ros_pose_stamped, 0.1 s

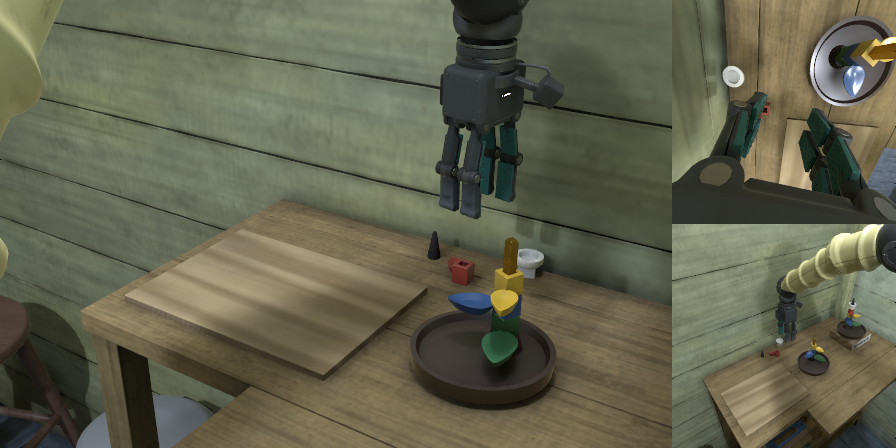R 858 -190 945, -1 0 -100, -97 25 0, 52. Camera 13 -518 1331, 77 47 -43, 52 -86 -2
pose: {position: {x: 0.8576, y: -0.1896, z: 0.9448}, orientation: {x: 0.613, y: -0.790, z: -0.001, w: 0.002}}
gripper: {position: 0.0523}

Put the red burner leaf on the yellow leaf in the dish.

pose: {position: {x: 0.8797, y: -0.1722, z: 0.9031}, orientation: {x: 0.653, y: -0.757, z: 0.000, w: -0.001}}
